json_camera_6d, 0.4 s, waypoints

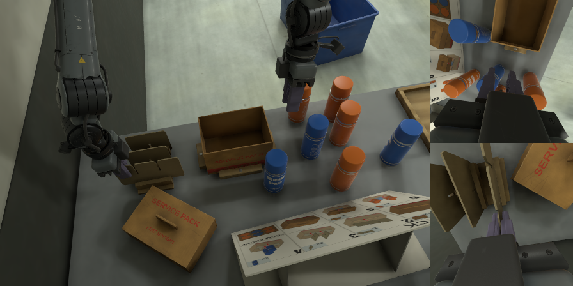R -232 74 840, 19 52 84, 13 83 -54, 6. L 183 -98 786, 0 73 68, -11 -68 73, 26. Base. Camera 819, -10 -53 -84
{"right": {"position": [-0.232, 0.074, 0.840], "rotation": [0.974, -0.208, -0.088, 0.129, 0.831, -0.541], "gripper": 0.006}, "left": {"position": [0.183, -0.098, 0.786], "rotation": [-0.993, 0.075, -0.086, -0.114, -0.677, 0.727], "gripper": 0.026}, "base": [0.000, 0.000, 0.000]}

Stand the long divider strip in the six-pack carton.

{"right": {"position": [-0.235, 0.023, 0.764], "rotation": [0.974, -0.209, -0.090, 0.129, 0.833, -0.539], "gripper": 0.000}, "left": {"position": [0.182, -0.098, 0.785], "rotation": [-0.994, 0.074, -0.086, -0.114, -0.677, 0.727], "gripper": 0.026}, "base": [0.000, 0.000, 0.000]}
